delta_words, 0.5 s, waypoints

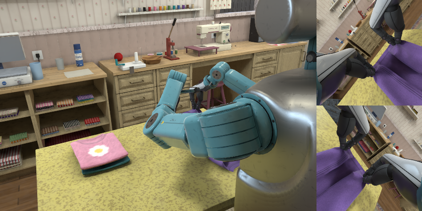R 157 471 1102, -3 100 6, -68 -7 73, 0, tips 16 39 125, 22 49 125, 6 49 125. L 46 471 1047, -3 100 6, 19 7 -98, 0, tips 15 -42 125, 21 -48 125, 6 -49 125. Base. Camera 547, -2 38 92, 100 5 0

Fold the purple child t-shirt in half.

R right 1 up 6 near 3 tipaway 0t504533484i496481490m499490494 L right 2 up 6 near 2 tipaway 0t504469485i497519491m499508495 B500500500
